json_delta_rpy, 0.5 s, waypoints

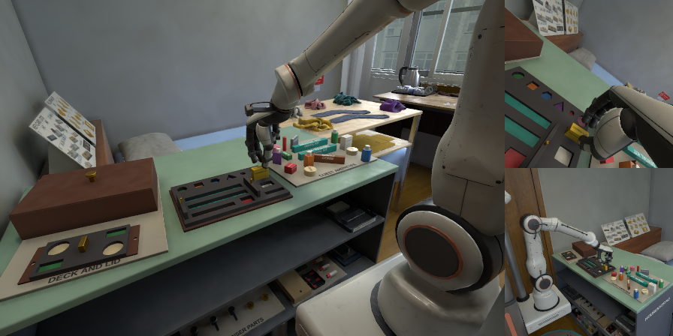R 589 32 81, 4 -1 -100, 100 0 4, 27, tips 21 42 177, 34 91 178, 9 91 178, -14 57 88, -31 56 80. Base. Camera -72 372 419, 81 -38 -44, -44 -90 -5

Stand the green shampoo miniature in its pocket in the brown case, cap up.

{"arm": {"position": {"x": 56.1, "y": -185.6, "z": 20.8}, "rotation": {"roll": 0.1, "pitch": 0.2, "yaw": 0.5}, "grip": 0.25, "thumb": {"thumb_x": 0.0, "thumb_y": -3.0, "thumb_z": 0.0}, "index": {"index_x": 0.0, "index_y": 3.0, "index_z": 0.0}, "middle": {"middle_x": 0.0, "middle_y": 4.0, "middle_z": 0.0}, "ring": {"ring_x": 0.0, "ring_y": -0.3, "ring_z": 5.0}, "little": {"little_x": 0.2, "little_y": -0.2, "little_z": 4.4}}, "base": {"forward": 0.0, "left": 0.1, "turn_left": 0.0}}
